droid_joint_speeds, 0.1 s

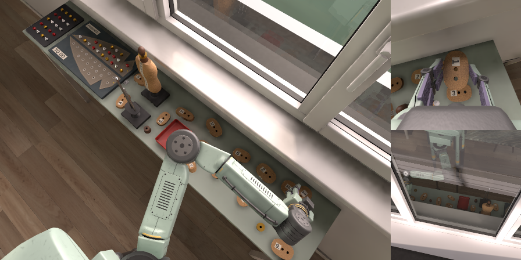R joints -34 104 89 122 -64 -82 -80, 738 -198 115, 62 -2 -78, -18 -98 -11, 56. Torso joints 611. Base. Camera 400 -32 1006, 27 29 -92, 70 -71 -2

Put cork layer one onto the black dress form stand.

[-0.63, 0.14, -0.32, 0.34, -0.26, -0.25, -0.26, 0.57, -0.007, 0.000, 0.000, 0.00]
